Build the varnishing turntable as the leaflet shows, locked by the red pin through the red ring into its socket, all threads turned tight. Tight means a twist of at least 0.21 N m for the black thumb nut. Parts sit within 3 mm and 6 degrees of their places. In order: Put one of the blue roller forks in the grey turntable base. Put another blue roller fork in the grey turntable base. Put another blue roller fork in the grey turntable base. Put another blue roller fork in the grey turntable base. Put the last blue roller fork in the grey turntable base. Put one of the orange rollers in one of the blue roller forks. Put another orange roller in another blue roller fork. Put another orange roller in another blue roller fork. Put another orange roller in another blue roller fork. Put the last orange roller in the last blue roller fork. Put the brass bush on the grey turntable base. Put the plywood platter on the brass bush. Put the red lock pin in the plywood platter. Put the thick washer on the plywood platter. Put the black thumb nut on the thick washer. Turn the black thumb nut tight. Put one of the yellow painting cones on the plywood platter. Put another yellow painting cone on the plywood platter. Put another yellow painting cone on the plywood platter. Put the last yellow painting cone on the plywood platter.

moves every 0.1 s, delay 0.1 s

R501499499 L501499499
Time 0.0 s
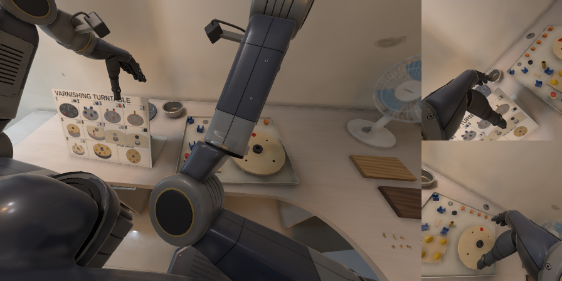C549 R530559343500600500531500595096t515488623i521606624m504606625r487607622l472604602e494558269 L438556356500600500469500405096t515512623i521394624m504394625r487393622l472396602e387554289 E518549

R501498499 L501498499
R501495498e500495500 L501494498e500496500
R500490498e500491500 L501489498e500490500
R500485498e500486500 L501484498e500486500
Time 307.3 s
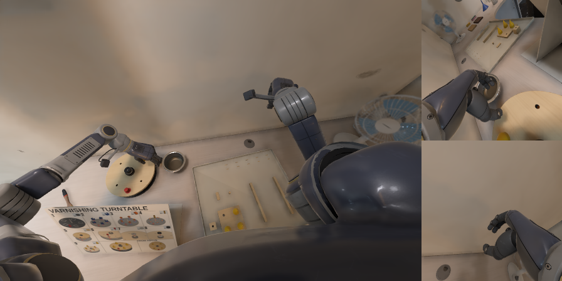C557 R558593356513591540527458587036t515521624i523572625m507572625r490540566l478539559e594612285 L432665319499600499401499517059t515490624i524416625m506417625r490460566l478461559e385587260 E483557

L554501467500521500500
L554502467500522500500e511504516
L553502467499521499500e514503520
L553503467500521499500e517504523
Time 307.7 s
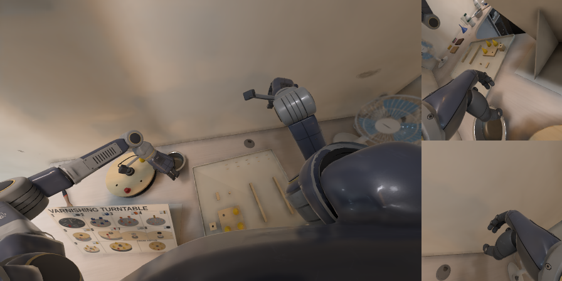C557 R558593356513591540527458587036t515521624i523572625m507572625r490540566l478539559e594612285 L455666305499600499412500547059t515490624i524416625m506417625r490460566l478461559e389588266 E483557

L553504467500521500500e522507526
L553504467500521500500e528509528
L553505467500521499500e533509529
L553506467500521499500e539509530
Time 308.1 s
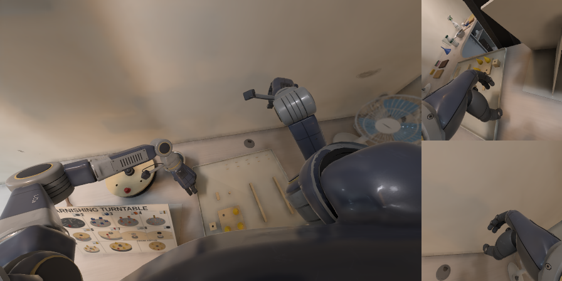C557 R558593356513591540527458587036t515521624i523572625m507572625r490540566l478539559e594612285 L478668291499600500431499573059t515490624i524416625m506417625r490460566l478461559e401591278 E483557

L553506467500521499500e545510529
L553505467500521499500e551510526
L553505467500521499500e557510522
L552506467501521499500e562508518
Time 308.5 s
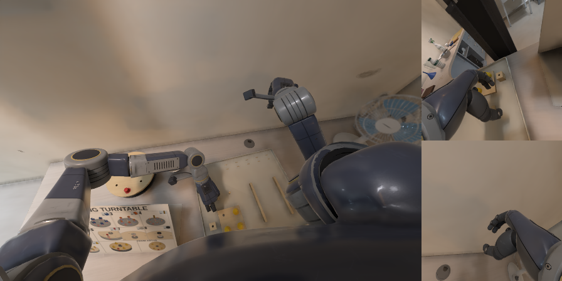C557 R558593356513591540527458587036t515521624i523572625m507572625r490540566l478539559e594612285 L501670277499600500458500591059t515490624i524416625m506417625r490460566l478461559e423595290 E483557

L552507467501520499500e565506513
L551507468500520499500e568505506
L548507469500520499500e567504499
L541506472500517499500e559502494
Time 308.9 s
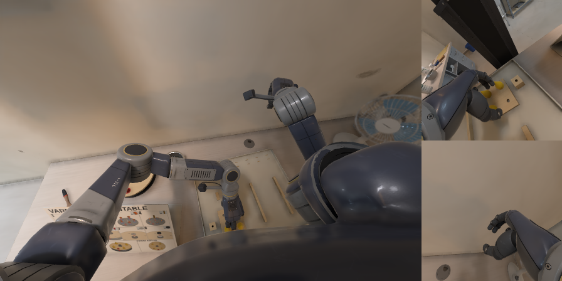C557 R558593356513591540527458587036t515521624i523572625m507572625r490540566l478539559e594612285 L526674262500600500491500600059t515490624i524416625m506417625r490460566l478461559e453597293 E483557

L534504477500514499500
L524503484500510499500
L515502489500506499500
L507501494501503499500
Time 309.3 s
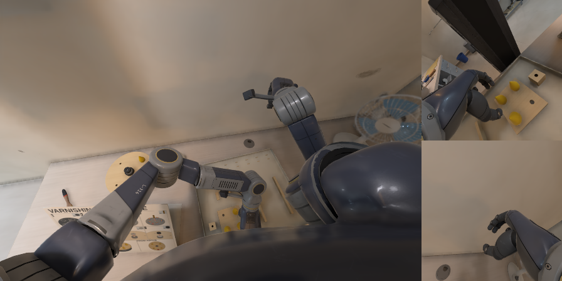C557 R558593356513591540527458587036t515521624i523572625m507572625r490540566l478539559e593612286 L535675256500600500504500600059t515490624i524416625m506417625r490460566l478461559e469598289 E483557

hold
hold
hold
hold
hold
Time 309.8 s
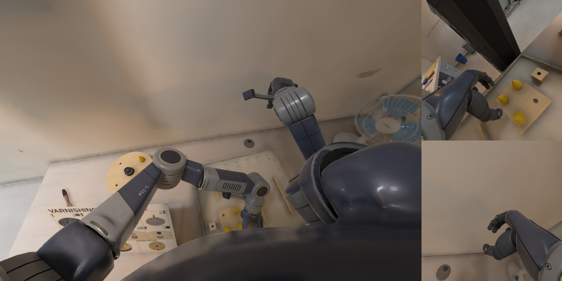C557 R558593356513591540527458587036t515521624i523572625m507572625r490540566l478539559e593612286 L536675256500600501504499600059t515490624i524416625m506417625r490460566l478461559e470598289 E483557

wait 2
L499507499t500495500i500505500m500504500
L499515499
L499520498t500495500i500505500m500505500
L499521499t500496500i500505500m501504500
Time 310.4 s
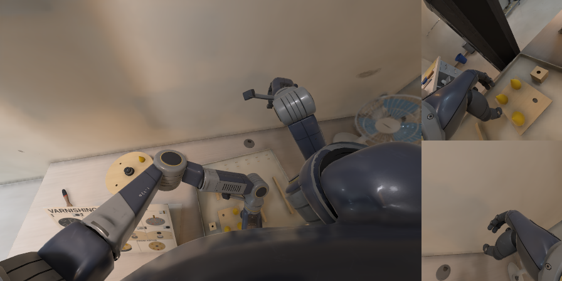C557 R558593356513591540527458587036t515521624i523572625m507572625r490540566l478539559e594612286 L536680256500600500505500600051t515486624i524421625m506420625r490460566l478461559e471600286 E483557

L499521499t500496500i500505500m501504500
L500518499t500496500i500504500m500504500e507505493
L500514499t500496500i500504500m500504500e507502495
L500509499t500496500i500504500m500504500
